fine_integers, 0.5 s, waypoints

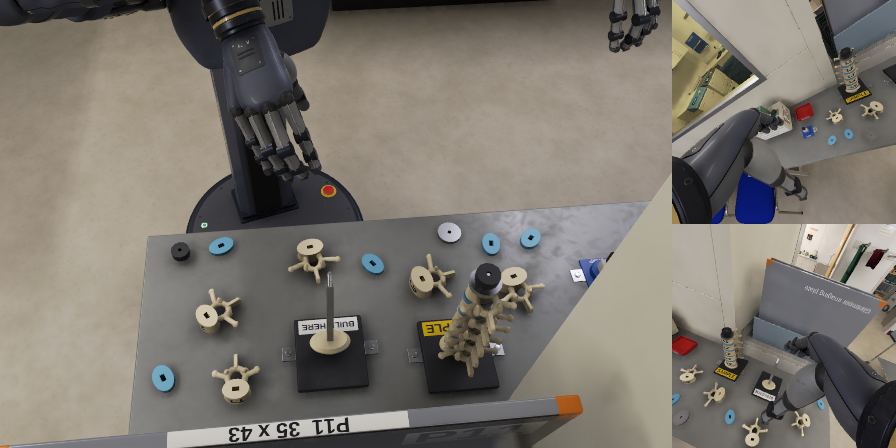R 521 -37 376, 19 35 -92, 97 -23 11, 96, tips 15 -12 123, 21 106 124, 4 106 125, -13 107 122, -28 104 102. L 455 406 389, 0 0 -100, -100 0 0, 96, tips 15 12 123, 21 -106 124, 4 -106 125, -13 -107 122, -28 -104 102. Base. Camera 1014 -174 926, -53 19 -82, 33 94 1
52138,-3745,37615,-22791,-18423,-5645,9600,1497,-1206,12306,2110,10567,12423,395,10636,12531,-1254,10673,12161,-2816,10439,10221,45540,40631,38941,22207,-22210,4,9600,1504,1203,12307,2108,-10567,12423,399,-10621,12530,-1252,-10690,12154,-2813,-10438,10221,0,0,0

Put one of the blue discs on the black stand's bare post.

50033,-5154,36049,-23783,-16759,-4319,9600,1492,-1200,12307,2113,10562,12425,393,10631,12533,-1256,10666,12164,-2816,10434,10224,45554,40660,38919,22210,-22211,4,9600,1504,1203,12307,2108,-10568,12423,399,-10621,12530,-1253,-10690,12154,-2813,-10438,10221,-11,0,-3
